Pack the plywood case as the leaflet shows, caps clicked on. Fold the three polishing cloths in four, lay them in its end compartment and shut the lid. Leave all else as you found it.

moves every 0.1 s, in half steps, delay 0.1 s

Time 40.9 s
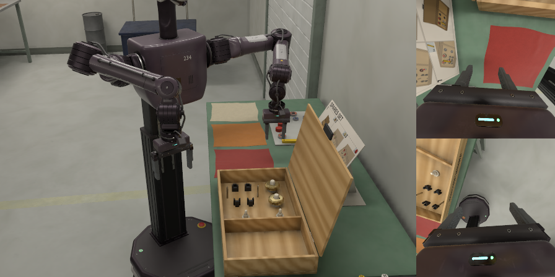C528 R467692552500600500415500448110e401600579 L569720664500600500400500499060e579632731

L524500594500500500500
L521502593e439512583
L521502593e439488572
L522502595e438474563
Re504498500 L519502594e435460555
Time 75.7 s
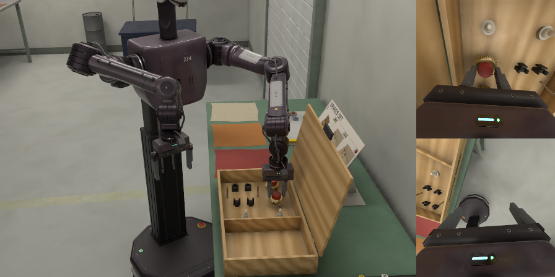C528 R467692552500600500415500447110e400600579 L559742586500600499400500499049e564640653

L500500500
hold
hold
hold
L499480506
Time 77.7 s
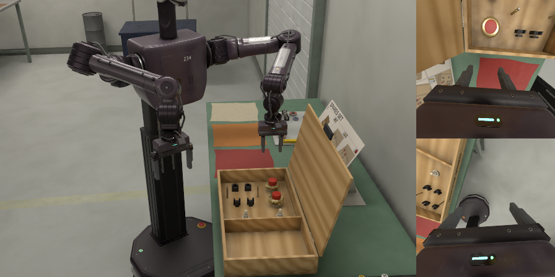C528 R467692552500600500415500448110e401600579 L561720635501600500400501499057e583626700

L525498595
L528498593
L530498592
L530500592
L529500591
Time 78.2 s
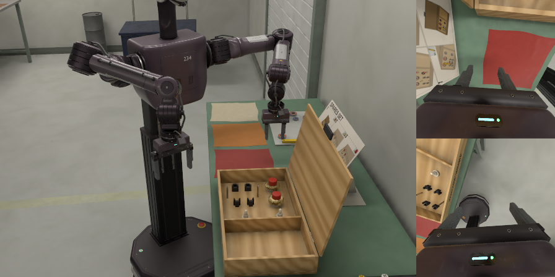C528 R467692552500600500415500448110e401600579 L568719661500600500400500499057e579632731

L529500591
L528502593e443512581
L528502593e440490573
L527502594e441474564
Re503500501 L526502593e442460554
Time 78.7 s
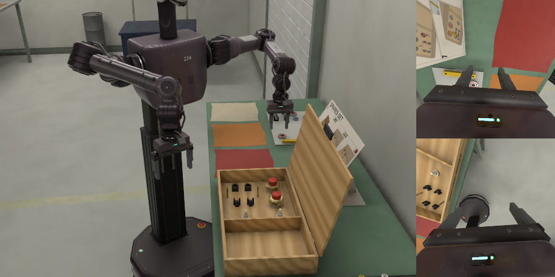C528 R467691552500600500415500448110e401600579 L576720687500600500400500499057e562637757

L524502594e443448541
L523504592500500500500e448440530
L523512589e456446521
L523524585
L517546565
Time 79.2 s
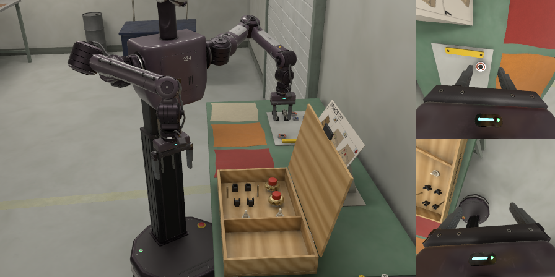C528 R467691552500600500415500448110e401600579 L584722713500600500400500499057e546623768

L508564542
L503564519
L499556506
L496542500
L496528500e515514493
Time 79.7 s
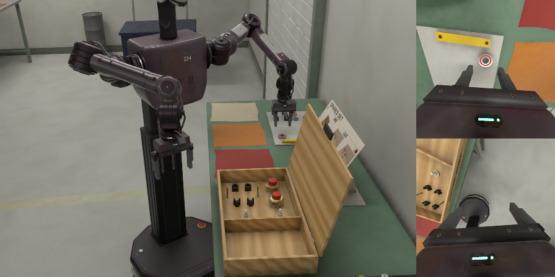C528 R468691552500600500415500448110e401600579 L587738723500600500400500499057e548623767

L497512499
hold
L497498502
hold
hold
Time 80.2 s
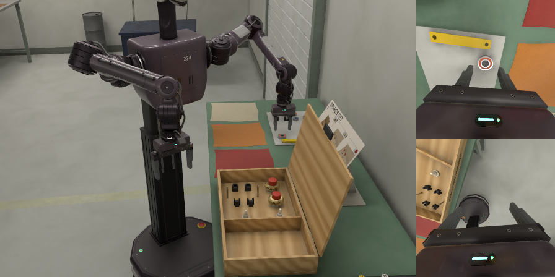C528 R467692552500600500415500448110e401600579 L587742723500600500400500499057e549624767

hold
L496498498
L495498496
hold
hold
hold
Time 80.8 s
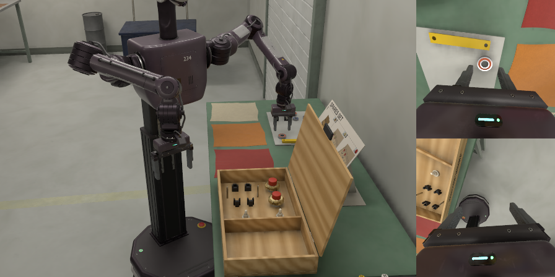C528 R467692552500600500415500448110e401600579 L586742722500600500400500499057e549625766

L498506501500500500497
L498514501
L498520501
L498524501
L498526501
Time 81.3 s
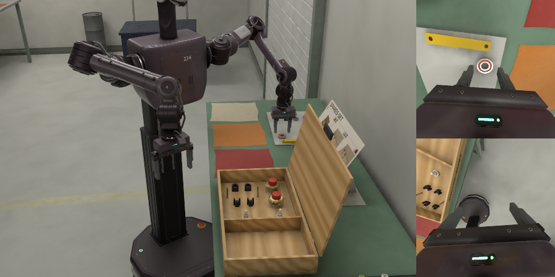C528 R467691552500600500415500448110e401600579 L586746722500600500400500499054e551625765

L498524501
L498518501
L499512503
L498506501
hold
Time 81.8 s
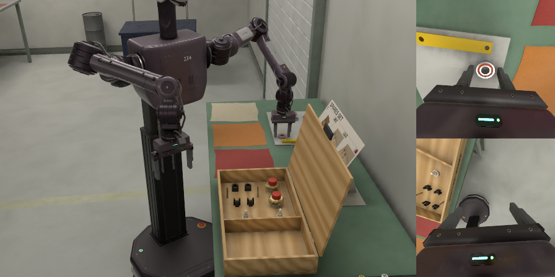C528 R467692552500600500415500448110e401600579 L587751723500600500400500499054e555627763

hold
L497498499500498500460
L497498499500498500460
L498498501499500498460
hold
L497498502500500500460
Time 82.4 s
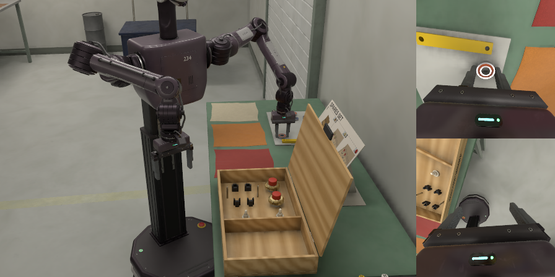C528 R467692552500600500415500448110e401600579 L587751722500600500400500499041e555627763

L497498499500500500490
L499498498500500500490
L498498501500500500490
L498498501
hold
hold
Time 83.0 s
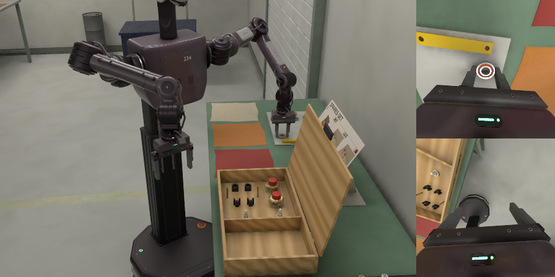C528 R467692552500600500415500447110e401600579 L587751722500600500400500499041e555627763

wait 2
L497484499
L497466499
L497450502e471492521
L497436502
L496420493
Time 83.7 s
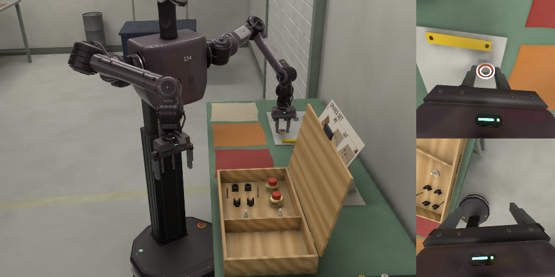C528 R467692552500600500415500448110e401600579 L587743722500600500400500499041e551625766

L492410484500502500500
L488420463
L482438438
L478462420e538520481
L476480409e555526467
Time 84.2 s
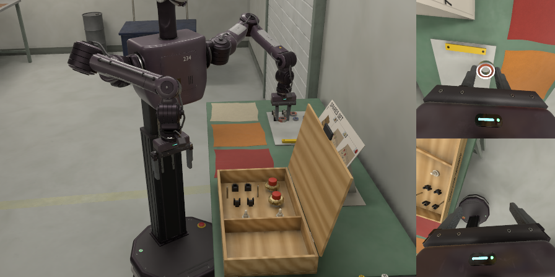C528 R467691552500600500415500448110e401600579 L584723712501600500400501499041e546622768

L476490406e567518453
L470494408e571514441
L468494409
L467496410
L466496408
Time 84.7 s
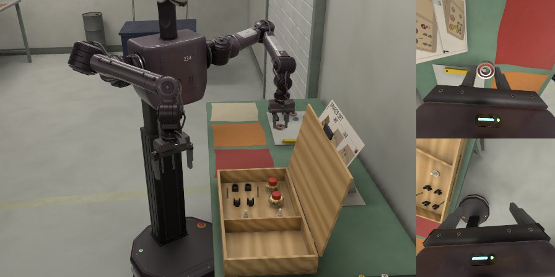C528 R467692552500600500415500447110e401600579 L577721686500600500400500499041e563627756

L466498408
L464498409
L462498410
L460500411e540526399
L458500411e532516394
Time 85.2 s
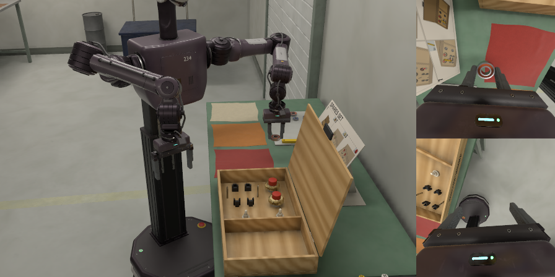C528 R467692552500600500415500447110e401600579 L568721660500600500400500499041e578637733

L459500412e524506392
L457502414e516494391
L459502412e507478384
L462502413e499468387
Re504502500 L460500411e489462389
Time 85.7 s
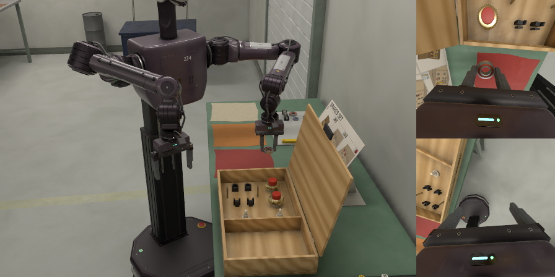C528 R467692552500600500415500448110e401599579 L557722635500600500400500499041e584637703

L459500412e479456392
L462502413e469456394
L462502413e459468398
L462502413e455488406
L463502412e454504416
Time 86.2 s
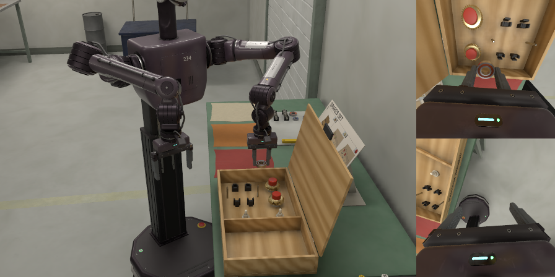C528 R467692552500600500415500448110e401599579 L546723609500600500400500499041e577626673

L463502412e449512419
L462502413e440512420
L462502413e432510422
L463504415
L463504415
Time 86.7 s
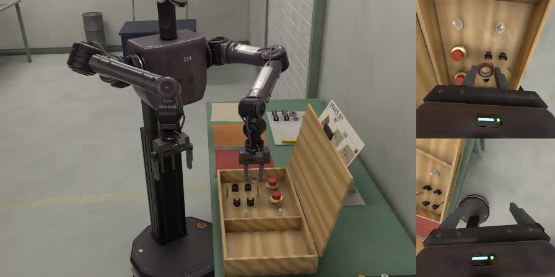C528 R467692552500600500415500448110e401600579 L536724584500600500400500500041e562628651

L464510416
L471528428
L479546447
L489552471
L499552491
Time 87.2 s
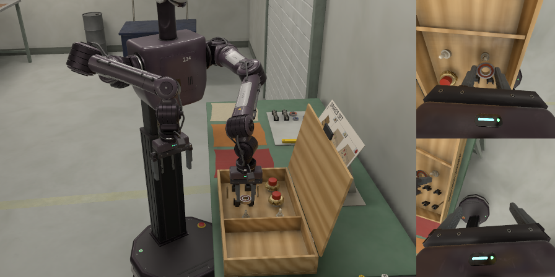C528 R467692551500600500415500448110e401600579 L528732564500600501400500500041e538636635

L504542502
L503528505
L502514506
hold
hold
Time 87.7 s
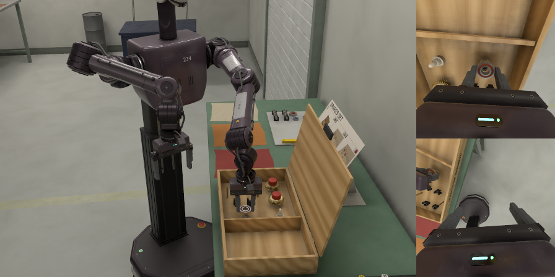C528 R467692552500600500415500447110e401599580 L528741563500600500400500500041e532644633

hold
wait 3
L501498509
L503496512
L504496510
hold
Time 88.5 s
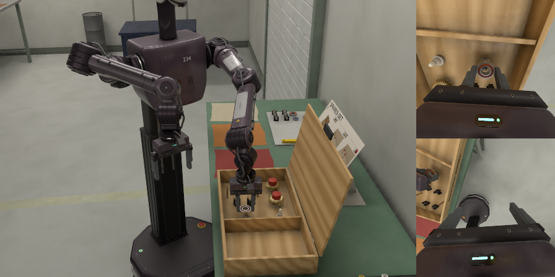C528 R467692551500600500415500448110e401599580 L528741564500600500400500499041e534643634

hold
hold
L499500506
L500502504
L502504503500498500500
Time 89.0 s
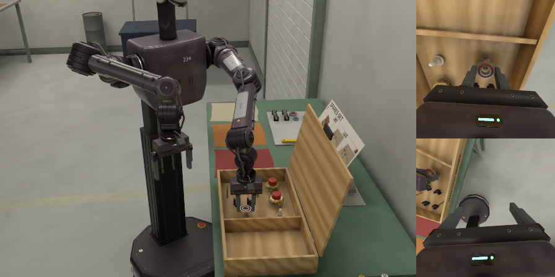C528 R467692552500600500415500447110e401599579 L528741564500600500400500499041e534643633

L500504504
L499506506
L502506506
L502506506
L500506507
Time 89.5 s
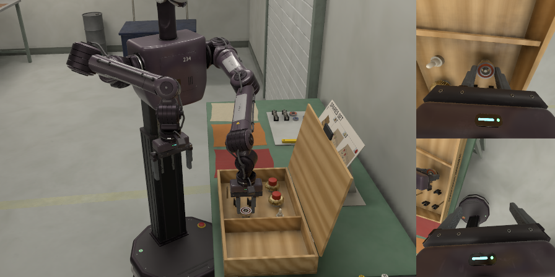C528 R467692551500600500415500448110e401599579 L529744563500600500400500499041e532645633

L499506506
L500506504
L499506506
L500506507
L500508507
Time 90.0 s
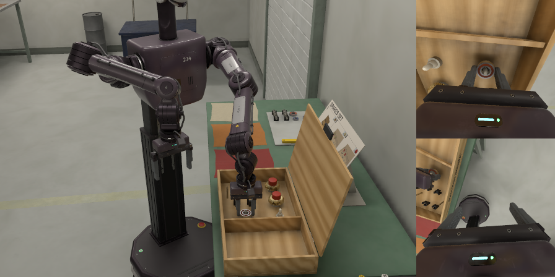C528 R467692552500600500415500447110e401599580 L528746563500600500400500499041e530647633

L500508507
hold
hold
L500498507500500500510
L500498507500500500509
hold
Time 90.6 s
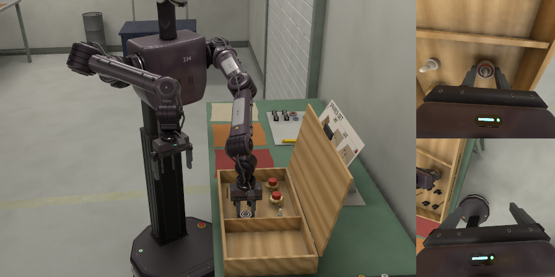C528 R467692552500600500415500447110e401599580 L528748563500600500400500499041e529648633

hold
hold
hold
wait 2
L502482506500500500503
L502466506
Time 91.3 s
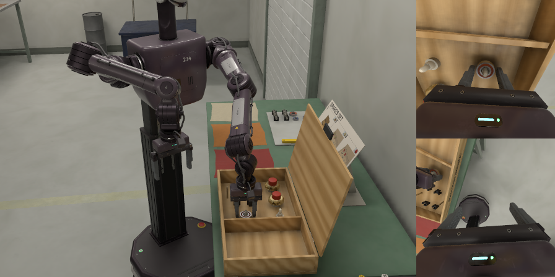C528 R467692552500600500415500448110e401599579 L528748564500600500400500499050e529648633

L503450508498500501500
L503436512
L511426529
L517428549501496502500
L526448571501492502500e584460544
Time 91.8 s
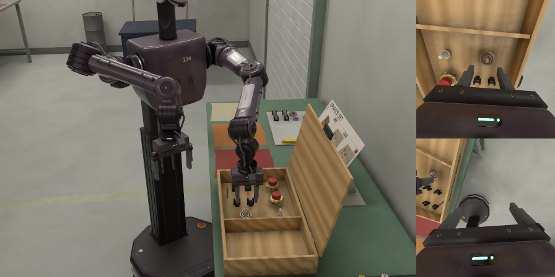C528 R467692551500600500415500447110e401599580 L530731567500600499400500498053e540638636

L534472587500488500500e581462557
L536488594500486500500e576470561
L535496596501486502500e569486565
L535498596501486502500e562492567
L536498594500486500500
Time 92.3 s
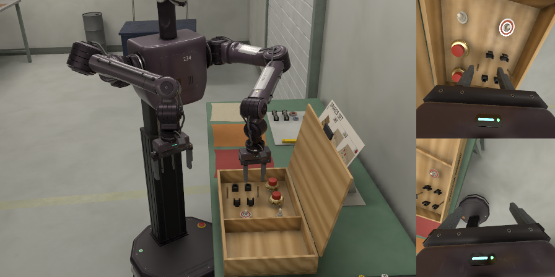C528 R467692552500600500415500447110e401599579 L539726591500600499401500486053e564629653

L534496595502484499500
L534496595503482501500
L536496594501482502500
L537496595500482500500
L537496595500480500500e527498587
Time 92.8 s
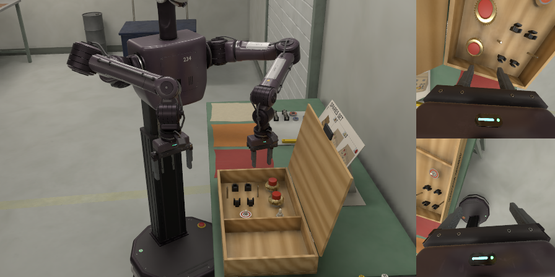C528 R467692552500600500415500447110e401600579 L549725617500600499405499470053e578628676

L536498594501480502500
L536498591500480500500
L537498592502478499500
L537498592502478499500
L537498592500478500500
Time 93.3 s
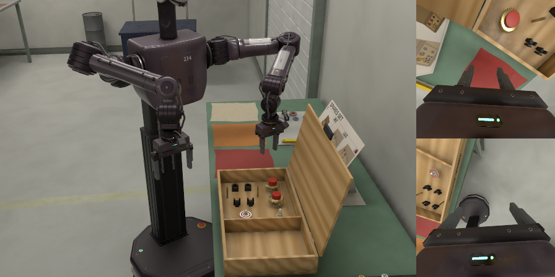C528 R467692552500600500415500448110e401599579 L559724642500600499413499451053e584629705

L537498592500478500500
L537500592503476501500
L536500591503476501500
L538500590500476500500
L536500591500476500500
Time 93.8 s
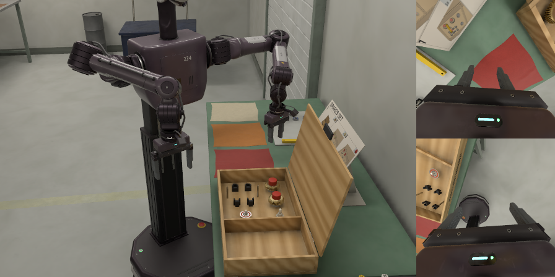C528 R467691552500600500415500448110e401599579 L570724668499600500426499433053e577635736

L533500593502476499500
Re504500500 L533500590502476499500e443498571
L533500593500476500500e444478561
Re506500498 L533500593500478500500e445462551
L533500593502478499500e452450540
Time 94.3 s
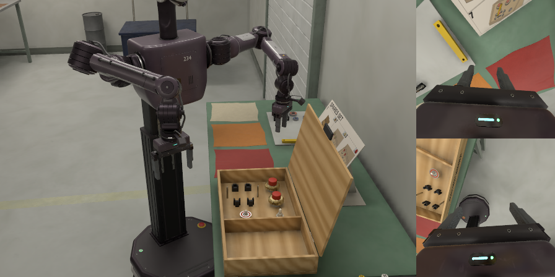C528 R467691552500600500415500447110e401599579 L580725694499600499443499418053e560636759

L532500591502480499500e453456534
L532500591499480498500
L531500594500480500500
L529502595502478499500
L528502593502478499500
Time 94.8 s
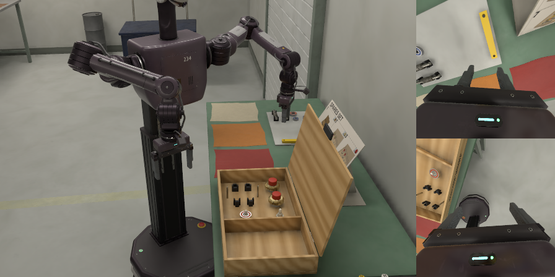C528 R467691552500600500415500448110e401600579 L590725720499600500461499408053e545626769

L530500592500480500500e474494512
L530500592500482500500e480500510
L530502592500482500500e485498507
L530502592502482499500e495500503
L530502592502482499500
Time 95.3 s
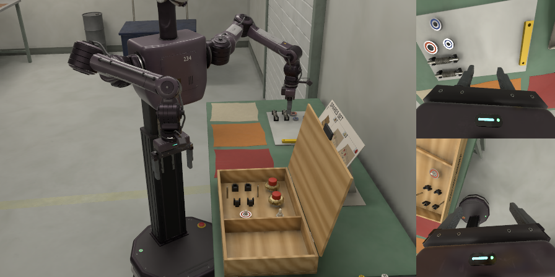C528 R467692552500600500415500448110e401600579 L599726746499600500479499402053e538624772

L530500592499484498500
L528502593500486500500
L530500592502486499500
L532500591502486499500
L528506586500488500500
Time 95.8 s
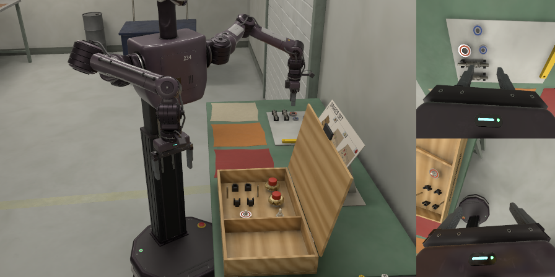C528 R467692552500600500415500447110e401599579 L607727772499600500494500400053e541624771

L523514578500490500500
L516528556502494499500
L509538532502496499500
L501536513
L498526504
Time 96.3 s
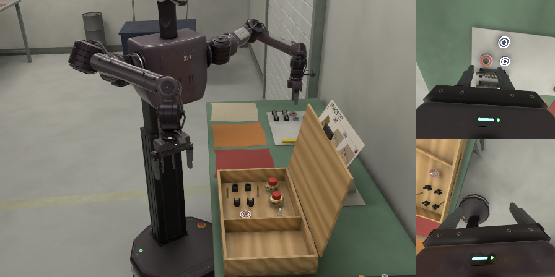C528 R467691552500600500415500447110e401599579 L613734788499600499501499400053e550629767

L497514499
hold
hold
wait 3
L494498499
L493498497
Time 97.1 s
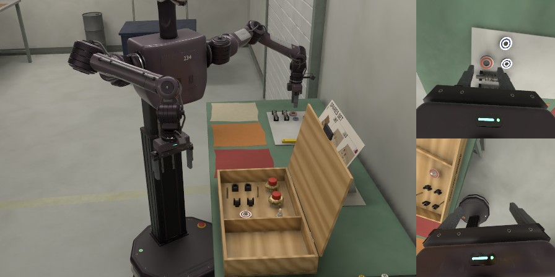C528 R467691552500600500415500448110e401599579 L613737788499600500501500400053e551631766

L495498496
hold
hold
hold
R498506501e502512499 L498504501e498510501
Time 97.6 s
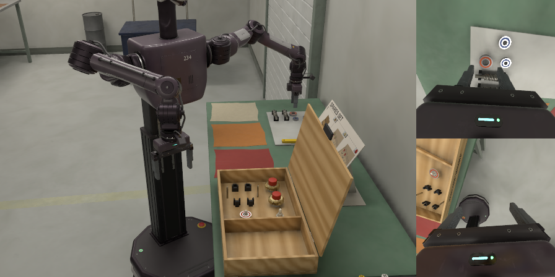C528 R467692552500600500415500448110e401599579 L612737787499600500501500400053e550631766

R497518502e502526499 L497518502e498524501
R496526500e502532499 L497526499e500530500
R497524499e503526501 L497522499e502526499
L498510501
hold
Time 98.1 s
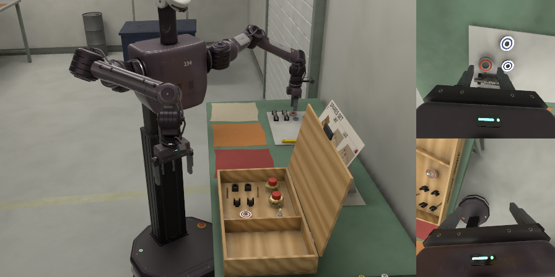C528 R467697552500600500415500448110e401605579 L612743787499600500501500400053e550636767

hold
R497502502
hold
L497500499
L497504499
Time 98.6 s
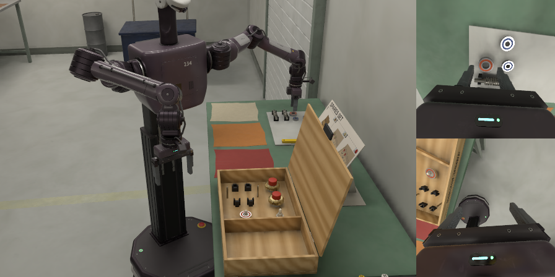C528 R467697552500600500415500447110e401605579 L612743787499600500501500400053e550636767

L497510499
L498516501
L497522499501500497500
L496522500
L496520500
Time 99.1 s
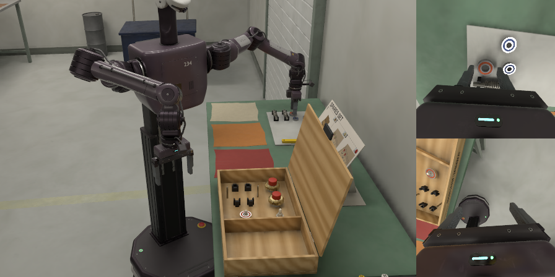C528 R467697552500600500415500448110e401605579 L612748787500600500501500400053e551638766

L498516501
L498512501
hold
L497500499
hold
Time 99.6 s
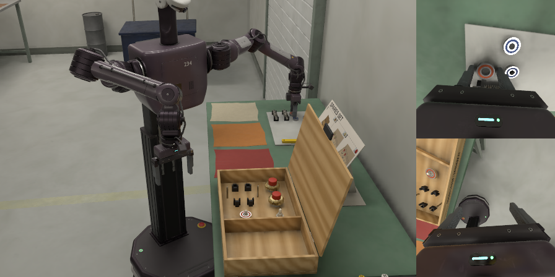C528 R467697552500600500415500448110e401605579 L612751787500600500501500400053e552640766

hold
L497498499500500500460
L497498499500500500460
L498498501500500500460
L498498501499500498460
L497498499499500498490
L497498499500500500490
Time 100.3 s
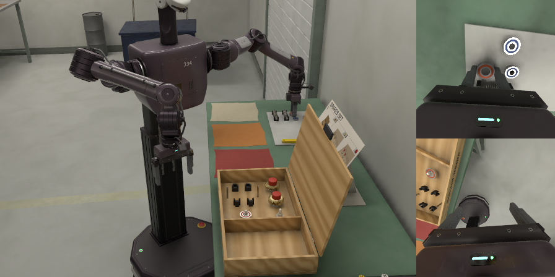C528 R467697552500600500415500448110e401605579 L612751787500600500501500400041e552641766

L498498501500500500490
hold
hold
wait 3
L496484500
L496466500
